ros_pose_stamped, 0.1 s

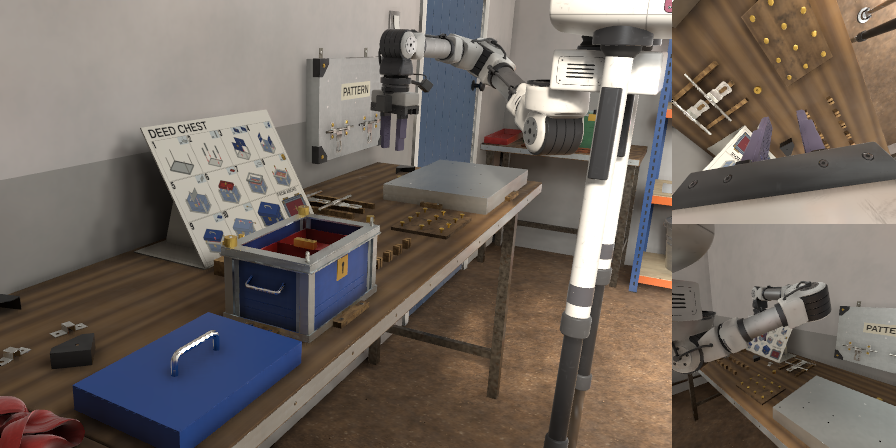R 575 113 207, 0 0 -100, -93 36 0, 36. Base. Camera -19 1475 445, 46 -84 -28, -88 -48 2
pose: {position: {x: 0.5751, y: 0.1133, z: 0.2070}, orientation: {x: -0.568, y: 0.823, z: 0.001, w: 0.002}}
gripper: {position: 0.0358}
base: {forward: 0.0000, left: 0.0000, turn_left: 0.000}

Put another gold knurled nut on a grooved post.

pose: {position: {x: 0.5751, y: 0.1136, z: 0.2069}, orientation: {x: -0.568, y: 0.823, z: 0.000, w: 0.002}}
base: {forward: 0.0000, left: -0.0186, turn_left: 0.000}
